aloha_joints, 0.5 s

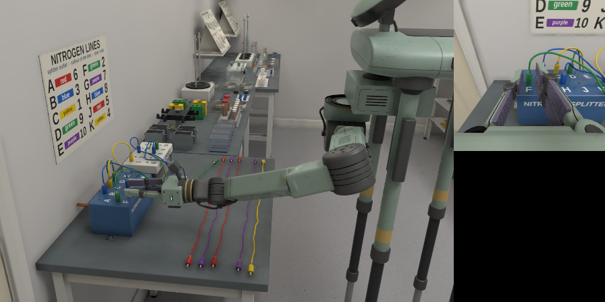R joints -89 100 113 121 34 -37 51, 809 224 901, 100 1 -5, 1 -100 0, 22. Torso joints 596. Base. Camera 417 1201 1443, 12 -92 -38, -99 -14 1
[-1.555, 1.747, 1.966, 2.110, 0.595, -0.643, 0.893, 0.19, 0.596, 0.000, 0.000, 0.000]

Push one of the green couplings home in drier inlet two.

[-1.514, 1.943, 1.823, 2.433, -0.054, -1.045, 1.114, 0.19, 0.596, 0.000, 0.000, 0.000]
